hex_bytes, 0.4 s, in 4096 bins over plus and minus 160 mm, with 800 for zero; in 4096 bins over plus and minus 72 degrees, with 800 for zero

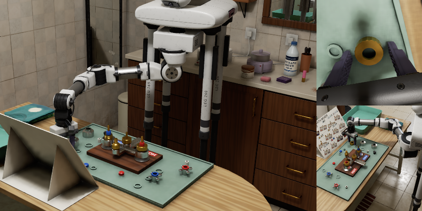R -371 903 1747, 0 100 0, -71 0 -70, 61. Base. Camera 935, 1 36 93, 100 -3 0

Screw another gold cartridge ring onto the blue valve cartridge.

800800808800800800B61800800800
